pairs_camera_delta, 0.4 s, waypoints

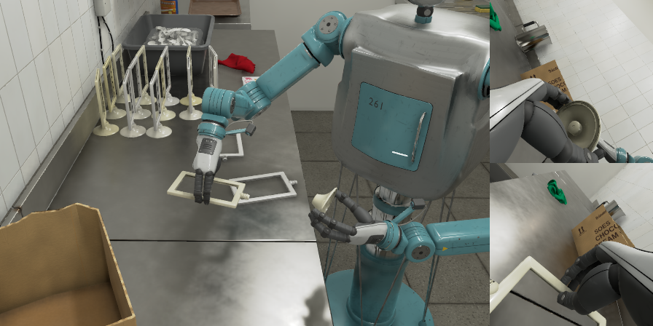R -93 77 1108, -13 89 43, -21 40 -89, 9, tips 15 34 124, 23 58 125, 7 59 125. L 175 87 1011, -75 -62 24, 57 -42 71, 79, tips 16 -1 125, 21 -96 125, 4 -92 125. Camera 767, 1 -85 -52

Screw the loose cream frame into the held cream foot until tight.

R: position x=+111 y=-74 z=-95 rotation rx=-17.1 ry=+2.9 rz=+22.4 grip=-9 thumb thumb_x=+1 thumb_y=+16 thumb_z=-5 index index_x=-1 index_y=-8 index_z=-3 middle middle_x=-1 middle_y=-6 middle_z=-3 | L: position x=+0 y=+0 z=+0 grip=-15 thumb thumb_x=+1 thumb_y=-13 thumb_z=+1 index index_x=+0 index_y=+10 index_z=+1 middle middle_x=+0 middle_y=+2 middle_z=+0
